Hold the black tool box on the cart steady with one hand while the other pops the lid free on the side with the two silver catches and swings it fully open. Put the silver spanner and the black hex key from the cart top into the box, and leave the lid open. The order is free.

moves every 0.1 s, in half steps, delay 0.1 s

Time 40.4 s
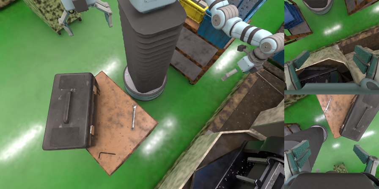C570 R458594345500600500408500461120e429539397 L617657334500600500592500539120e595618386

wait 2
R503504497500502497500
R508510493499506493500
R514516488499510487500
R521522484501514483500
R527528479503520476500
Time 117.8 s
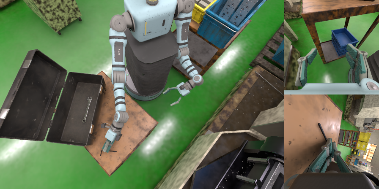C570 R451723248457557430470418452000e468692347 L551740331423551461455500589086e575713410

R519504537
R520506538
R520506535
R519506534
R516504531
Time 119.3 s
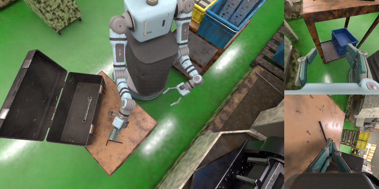C570 R460719264457558431469418451000e468705358 L551740331423551461455500589086e575713410

R502482493499524469500
R502482490499532459533
R501482489498536452500
R502486490498536452526
R502490490499536450500
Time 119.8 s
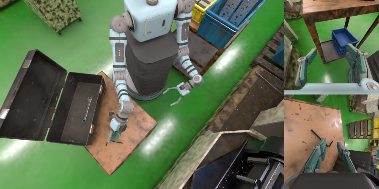C570 R460715262462570440433434465035e469698351 L551740331423551461455500589086e575713410

R504494489499536450532
R502498487496536450500
R504502489496536450533
R504506489496536450500
R504510489496536450528
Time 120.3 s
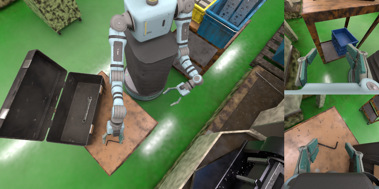C570 R461714259478583448405470493088e466688345 L551740331423551461455500589086e575713410

R504514489498532454500
R502514490499528459510
R502510493498520470500
R499508496499514480500
R500506497499506490500
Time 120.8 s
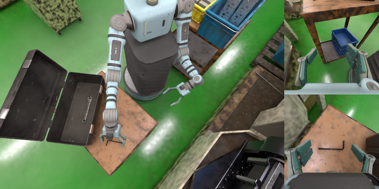C570 R462717256494587450402504518111e462682343 L551740331423551461455500589086e575713410

hold
hold
hold
R500502500
R500506500
R502510499
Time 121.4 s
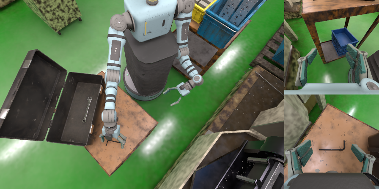C570 R462718256496587450402507520111e461682343 L551740331423551461455500589086e575713410

R500512497
R500510497500502500500
R502510499
R502510499
R500512497
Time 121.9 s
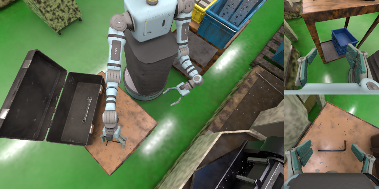C570 R462721255496587450402507521111e462682343 L551740331423551461455500589086e575713410

R500512497
R500510497498502501500
R500508500
R500508500500500500500
R500508500
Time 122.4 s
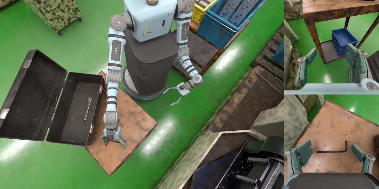C570 R462724255495586450403506521111e463682343 L551740331423551461455500589086e575713410

R500508500
R500508500
R500508500
R501508502
R500500500
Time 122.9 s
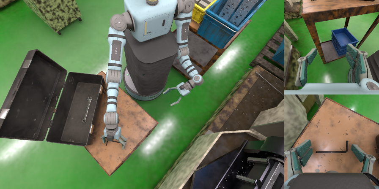C570 R462726254495587450402506521112e463682343 L551740331423551461455500589086e575713410

hold
hold
hold
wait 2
R501500502
R501498502500500500476
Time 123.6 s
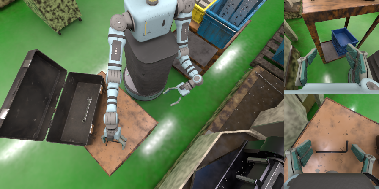C570 R462726254495587450402506521111e463682343 L551740331423551461455500589086e575713410

hold
hold
R502504499
hold
hold
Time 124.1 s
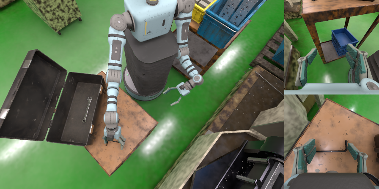C570 R462724255495587450402506521094e463682343 L551739331423551461455500589086e575713410

R499508498
R499508498500500500490
R499506498
R498496501
R498482504
R501460507
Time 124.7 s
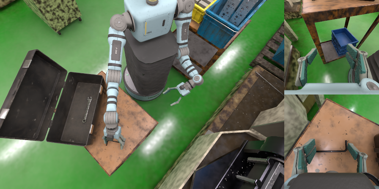C570 R462724255495587450402506521093e463683343 L551740331423551461455500589086e575713410

R502446511
R502458509
R501482504
hold
hold
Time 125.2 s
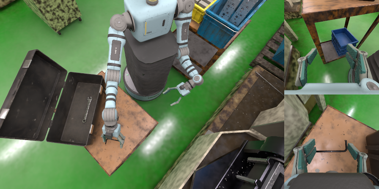C570 R462716257495587450402506521093e462682343 L551740331423551461455500589086e575713410

R493482498499502498500
R487462498
R479442500496504498500
R473430499496506498500
R462410502495508497500
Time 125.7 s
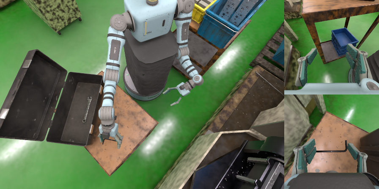C570 R459707256495586449403508523093e460680342 L551740331423551461455500589086e575713410

R446394505493510498500
R428394512494512500500
R409408518500514503500
R392434525504518507500
R377458532508520509500
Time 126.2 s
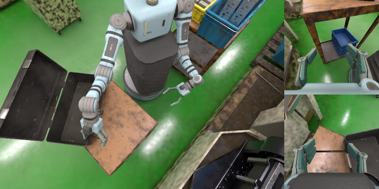C570 R442683259490584447406509532093e452669340 L551740331423551461455500589086e575713410

R374490538512518511500
R374514541515514511500
R386544543517506507500
R405570543514496501500
R438600535510488494500
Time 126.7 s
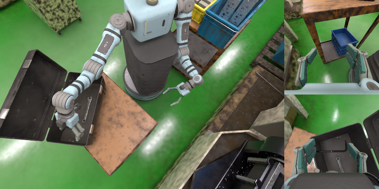C570 R412686269480588458409499541093e440662344 L551740331423551461455500589086e575713410

R470616523505482488500
R492616512499482487500
R501600504499488490500
R503578500498494494500
R504558499
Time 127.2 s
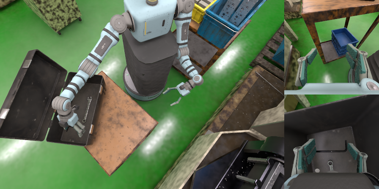C570 R406713273493591459405506530093e429673352 L551740331423551461455500589086e575713410

R503538497
R502530499
R502524499
R502520499
hold
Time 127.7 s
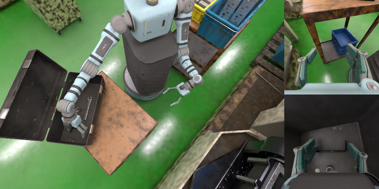C570 R406722272493590458405507530093e429676353 L551740331423551461455500589086e575713410

R500504500
R500500500
hold
R500500500500500500517
hold
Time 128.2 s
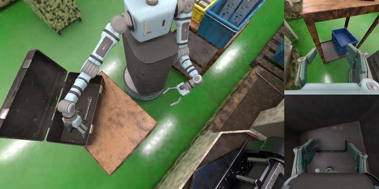C570 R406723272493590458405507530093e430677353 L551740331423551461455500589086e575713410

hold
hold
hold
R500498500
R501494502
R501480502
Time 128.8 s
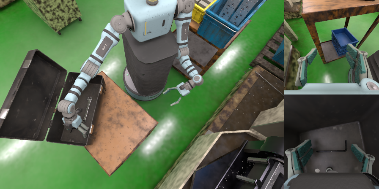C570 R406723272493590458405507530111e430677353 L551740331423551461455500589086e575713410

R500464503
R501446504
R500430506500502497500
R500404506497508487500
R504380505493512480500
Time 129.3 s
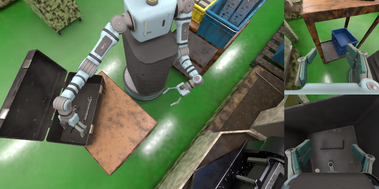C570 R406711273494590457405508530111e428674353 L551740331423551461455500589086e575713410

R513364502490506477500
R530364498489498478500
R554378485493492485500
R576396471499490496503
R598414460504492507500
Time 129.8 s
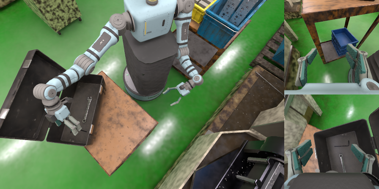C570 R413679272508587451408525530111e429660349 L551740331423551461455500589086e575713410

R605430459509496516505
R596450464509500519500
R580462473507500518500
R559474483503500516500
R542480490503500513500
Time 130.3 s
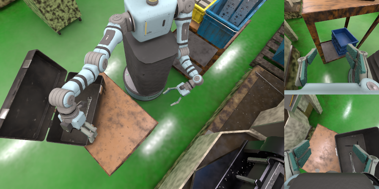C570 R436665263498590457405511529118e450640341 L551740331423551461455500589086e575713410

R522490494
R509496498500500503500
hold
hold
hold
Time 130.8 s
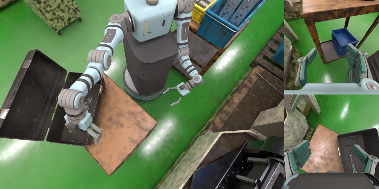C570 R440663262493591458405506530118e456635340 L551740331423551461455500589086e575713410

hold
hold
hold
hold
hold
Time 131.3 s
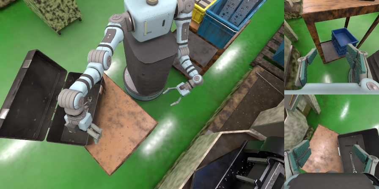C570 R440663262493591458405506529118e456635340 L551740331423551461455500589086e575713410

hold
hold
hold
hold
hold
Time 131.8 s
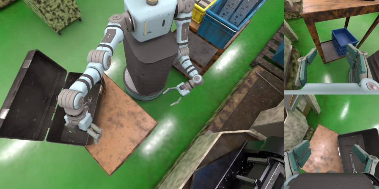C570 R440664262493591458405506529118e456635340 L551740331423551461455500589086e575713410

done
